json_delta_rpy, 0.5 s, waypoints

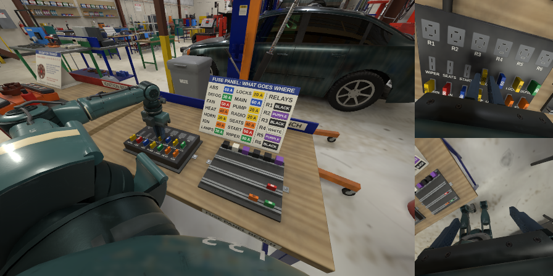R 393 -200 440, 0 0 -100, 0 -100 0, 110. L 315 562 77, -1 1 -100, 31 -95 -1, 18. Base. Head 43 40. Camera 92 58 486, 56 52 -64, 68 -73 0

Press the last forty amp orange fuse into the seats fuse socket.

{"right": {"position": {"x": 0.0, "y": 0.0, "z": 0.3}}, "left": {"position": {"x": 3.5, "y": -36.1, "z": 24.5}, "rotation": {"roll": -0.4, "pitch": 0.2, "yaw": -12.9}, "grip": 0.20}, "base": {"forward": -0.2, "left": -0.1, "turn_left": 0.0}, "head": {"pan": -0.1, "tilt": -0.1}}
